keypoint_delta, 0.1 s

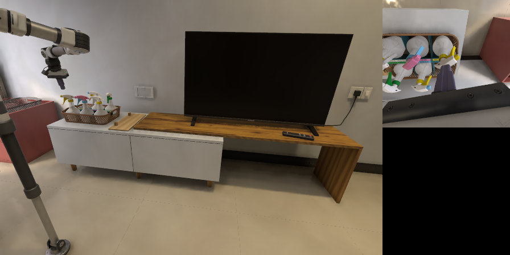R -859 249 1267, -2 97 26, -100 0 -9, 0. Base. Camera 905, 1 38 93, 100 -3 0

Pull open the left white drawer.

B478534501
